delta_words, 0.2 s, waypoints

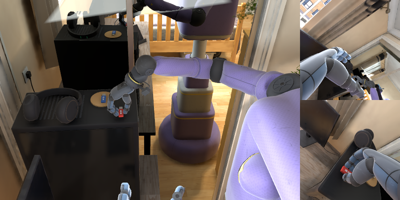R -104 675 820, 1 100 0, -100 1 -9, 15, tips 17 23 106, 26 53 106, 7 53 106. L 8 467 328, 8 -13 99, 99 -13 -9, 83, tips 17 11 104, 26 -92 107, 7 -92 107. Camera 2008, 0 61 80, 100 -1 0

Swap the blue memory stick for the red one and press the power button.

R right 0 close 14t501504500i500497499m500498499 L right 0 tipaway 0
